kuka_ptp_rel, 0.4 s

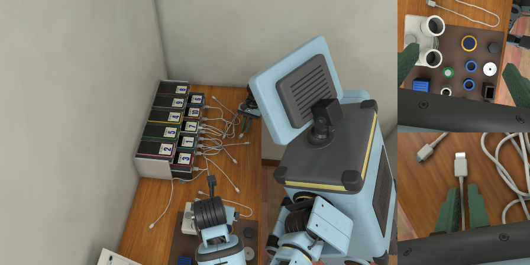R joints 98 65 -75 117 99 -66 -46, 447 -216 16, -1 51 -86, 100 4 1, 13. L joints 148 87 -76 125 129 -99 -26, 335 335 278, 11 -40 -91, -97 -25 0, 110. Torso joints 338. Base. Camera 181 655 1125, 33 -53 -78, -88 -47 -5

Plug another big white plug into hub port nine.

R: PTP_REL {A1 1.26, A2 -0.08, A3 1.02, A4 0.62, A5 0.97, A6 -1.54, A7 1.20}
